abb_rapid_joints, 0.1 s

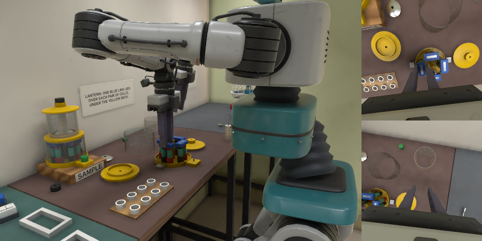R joints 109 50 -110 113 -92 74 -117, 477 -219 138, 22 0 -98, -1 -100 0, 41. L joints 97 20 -104 110 -87 77 -92, 373 38 78, 0 0 -100, 0 -100 0, 24. Torso joints 308. Base. Camera -83 740 367, 48 -84 -25, -87 -49 -2
T_ROB_R: MoveAbsJ [109.2,49.9,-110.1,112.7,-91.9,74.5,-117.2], vmax, fine, tool0;
T_ROB_R: g_MoveTo 40.7;
T_ROB_L: MoveAbsJ [97.4,20.1,-104.3,109.8,-87.3,76.6,-91.6], vmax, fine, tool0;
T_ROB_L: g_MoveTo 23.7;
Set_torso [307.8];
Set_base [0.0,0.0,0.0];

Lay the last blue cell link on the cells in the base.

T_ROB_L: MoveAbsJ [97.3,20.1,-104.4,109.8,-87.4,76.6,-91.6], vmax, fine, tool0;
T_ROB_L: g_MoveTo 38.7;
Set_base [0.0,0.1,0.0];
